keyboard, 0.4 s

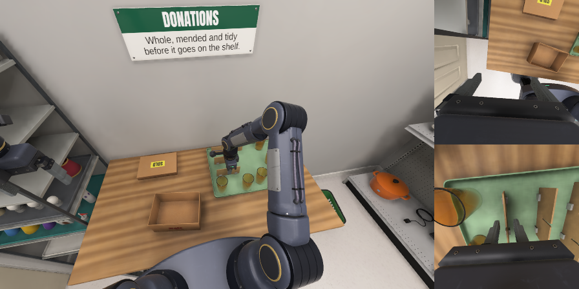R 65 742 495, 0 100 0, -18 0 98, 30. L -452 368 199, 0 100 0, 96 0 26, 110. Base. Head -15 47. Camera 800, 0 74 68, 100 0 0

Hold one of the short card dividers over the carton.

R> x30
